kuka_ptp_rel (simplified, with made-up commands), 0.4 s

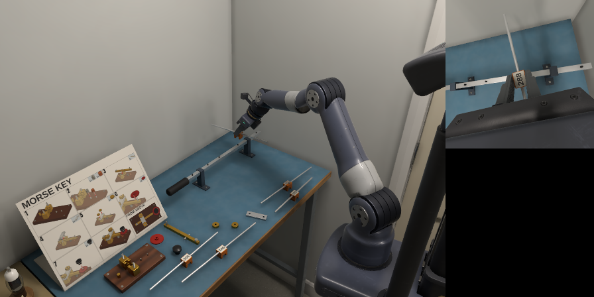R joints 30 50 59 22 42 -40, 677 -294 161, 56 -3 -83, -5 -100 0, 23. Torso joints 517. Base. Camera -30 969 994, 45 -72 -54, -85 -52 -2

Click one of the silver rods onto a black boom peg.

PTP_REL {A1 -0.26, A2 2.48, A3 -2.00, A4 -3.28, A5 -2.07, A6 6.73}
GRIP(0.0)
